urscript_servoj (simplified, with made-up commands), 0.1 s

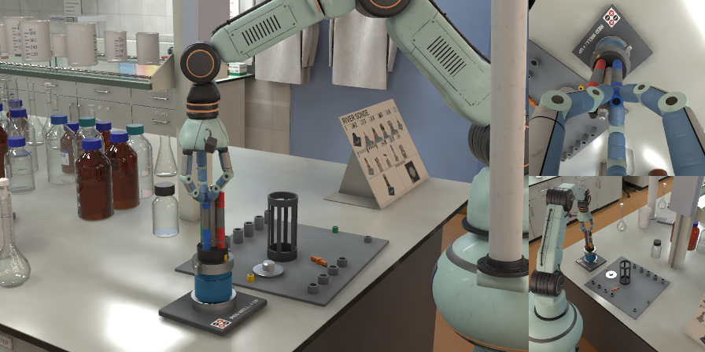R joints -35 33 81 -2 63 20, 463 322 1059, -2 0 -100, 96 28 -2, 9, tips 0 -13 145, 10 6 145, -12 6 144. Torso joints 313. Base. Camera -303 1311 1446, 52 -81 -27, -84 -54 1
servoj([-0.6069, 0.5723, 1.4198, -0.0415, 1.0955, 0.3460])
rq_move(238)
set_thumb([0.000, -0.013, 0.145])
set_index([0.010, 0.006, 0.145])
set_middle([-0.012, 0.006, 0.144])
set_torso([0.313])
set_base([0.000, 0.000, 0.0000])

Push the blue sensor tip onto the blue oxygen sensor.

servoj([-0.6054, 0.5699, 1.4153, -0.0421, 1.1048, 0.3445])
rq_move(255)
set_thumb([0.000, -0.002, 0.140])
set_index([-0.004, -0.003, 0.137])
set_middle([0.002, -0.001, 0.136])
